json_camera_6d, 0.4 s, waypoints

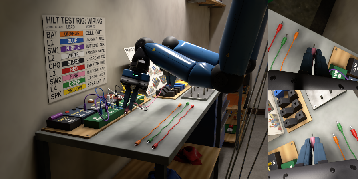R 182 -35 1412, 11 72 68, 77 37 -51, 11. L -22 57 998, -27 94 -21, -96 -25 15, 11. Base. Camera 1236, -1 -98 -22
{"right": {"position": [0.182, -0.035, 1.412], "rotation": [0.626, -0.584, 0.517, 0.772, 0.373, -0.515], "gripper": 0.011}, "left": {"position": [-0.022, 0.057, 0.998], "rotation": [-0.090, -0.242, -0.966, -0.958, -0.245, 0.150], "gripper": 0.011}, "base": [0.000, 0.000, 0.000]}

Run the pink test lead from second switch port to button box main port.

{"right": {"position": [0.110, -0.085, 1.375], "rotation": [0.804, -0.194, 0.562, 0.569, 0.522, -0.635], "gripper": 0.000}, "left": {"position": [-0.090, -0.009, 1.036], "rotation": [0.079, 0.149, -0.986, -0.955, -0.272, -0.117], "gripper": 0.000}, "base": [0.000, 0.000, 0.000]}
